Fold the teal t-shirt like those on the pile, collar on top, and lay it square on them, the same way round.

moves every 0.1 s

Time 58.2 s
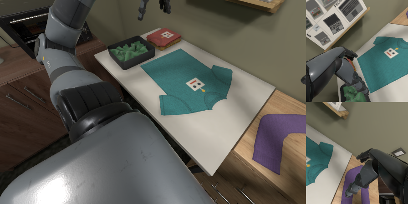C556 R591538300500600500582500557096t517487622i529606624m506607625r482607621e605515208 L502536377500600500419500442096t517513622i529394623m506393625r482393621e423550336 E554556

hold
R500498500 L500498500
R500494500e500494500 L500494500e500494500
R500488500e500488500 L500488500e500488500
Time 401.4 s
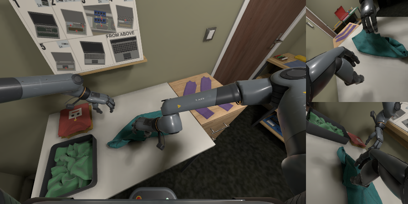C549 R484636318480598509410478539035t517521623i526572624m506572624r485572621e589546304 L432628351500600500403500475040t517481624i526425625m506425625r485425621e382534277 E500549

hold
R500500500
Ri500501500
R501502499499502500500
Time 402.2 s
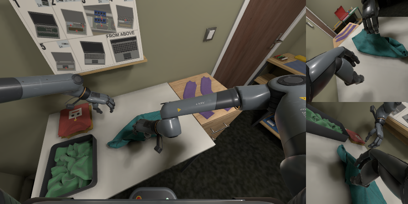C549 R484639317482598509414480547035t517521623i526573624m506572624r485572621e591550303 L432628351500600500403500475040t517481624i526425625m506425625r485425621e382534277 E500549

R502508497499507499500
R502509497499508498500
R501509497499509498500
R500510498499508499500
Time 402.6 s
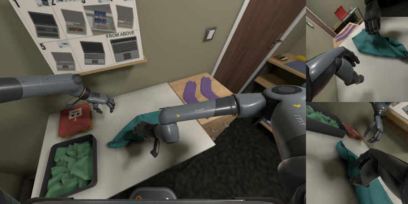C549 R485642316486599509419483556035t517521623i526573624m506572624r485572621e591558301 L432628351500600500403500475040t517481624i526425625m506425625r485425621e382534277 E500549

R500510499500506499500
R501509500500504499500
R501510499
R501510499500502500500
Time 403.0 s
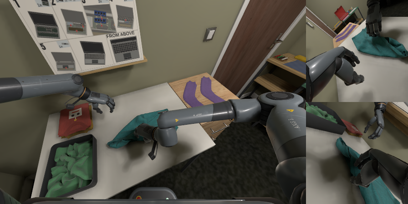C549 R485647315487599509423484561035t517521623i526573624m506572624r485572621e591563300 L432628351500600500403500475040t517481624i526425625m506425625r485425621e382534277 E500549

R500509499
R500506500
R500505499500501500500
R500503500
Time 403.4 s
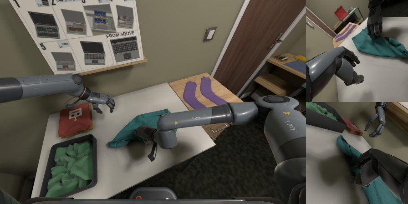C549 R485650315487599510424484563035t517521623i526573624m506572624r485572621e591566300 L432628351500600500403500475040t517481624i526425625m506425625r485425621e382534277 E500549

hold
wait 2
Rt500504500i500496500m500496500r500495500
hold
Rt500504500i500496500m500496500r500495500
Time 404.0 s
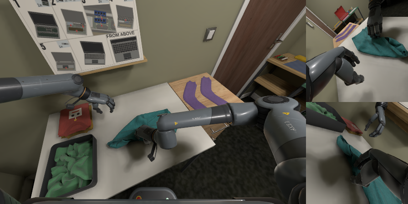C549 R485650315487599510424484563031t517523623i526571624m506570624r485570621e590566300 L432628351500600500403500475040t517481624i526425625m506425625r485425621e382534277 E500549

Rt500504500i500496500m500496500r500495500
Ri500496500m500496500r500495500
Rt500503500i500496500m500496500r500495500
Rt500503500i500496500m500496500r500495500
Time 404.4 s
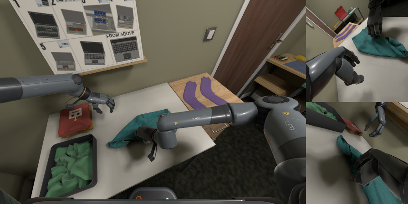C549 R485650315487599510424484563021t517528623i525565624m506565624r486563621e590566300 L432628351500600500403500475040t517481624i526425625m506425625r485425621e382534277 E500549

Rt500504500i500496500m500496500r500495500
Ri500496500m500496500r500495500
Rt499504500i500495500m500496500r500495500
Rt499504500i500495500m500496500r500495500
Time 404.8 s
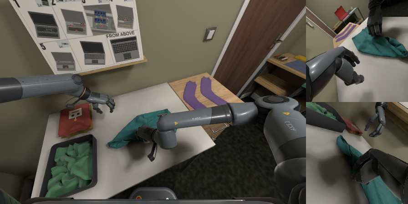C549 R485650315487599510424484563012t517532623i525560625m506560624r487557621e591566300 L432628351500600500403500475040t517481624i526425625m506425625r485425621e382534277 E500549

Rt500504500i500495500m500496500r500495500
Rt500504500i500495500m500496500r500495500
Rt500504500i500495500m500495500r500495500
Rt500504500i499495500m500495500r500495500
